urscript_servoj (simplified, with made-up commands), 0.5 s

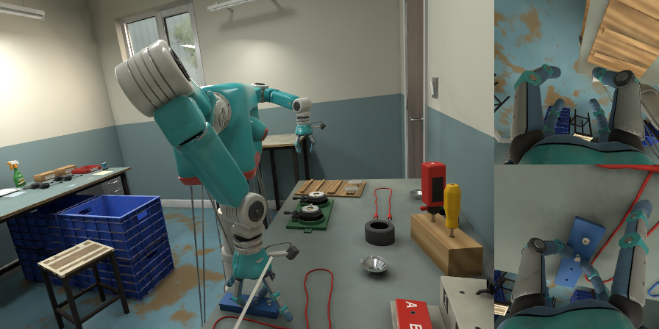R joints -9 110 -56 130 -128 30 2, 130 -506 19, 0 -1 -100, -65 -76 1, 19, tips 0 -16 111, 90 0 114, 0 16 111, -90 0 114. L joints 39 95 -52 130 -94 74 -2, 310 400 152, -1 0 -100, 65 -76 0, 64, tips 0 39 123, 39 0 123, 0 -38 123, -39 0 123. Torso joints 514. Base. Camera 232 -1068 453, -14 96 -23, 98 11 -13
right: servoj([-0.1657, 1.9213, -0.9710, 2.2752, -2.2317, 0.5177, 0.0262])
right: rq_move(216)
right: set_thumb([0.000, -0.016, 0.111])
right: set_index([0.090, 0.000, 0.114])
right: set_middle([0.000, 0.016, 0.111])
right: set_ring([-0.090, 0.000, 0.114])
left: servoj([0.6782, 1.6573, -0.9037, 2.2738, -1.6324, 1.2909, -0.0319])
left: rq_move(126)
left: set_thumb([0.000, 0.039, 0.123])
left: set_index([0.039, 0.000, 0.123])
left: set_middle([0.000, -0.038, 0.123])
left: set_ring([-0.039, 0.000, 0.123])
set_torso([0.514])
set_base([0.000, 0.000, 0.0000])

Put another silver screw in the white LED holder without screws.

right: servoj([-0.1654, 1.9092, -0.9705, 2.2669, -2.2345, 0.5232, 0.0241])
right: rq_move(232)
right: set_thumb([0.000, -0.012, 0.111])
right: set_index([0.096, 0.000, 0.109])
right: set_middle([0.000, 0.012, 0.111])
right: set_ring([-0.096, 0.000, 0.109])
left: rq_move(125)
left: set_thumb([0.000, 0.038, 0.123])
left: set_ring([-0.040, 0.000, 0.123])
set_base([0.000, 0.000, -0.0002])
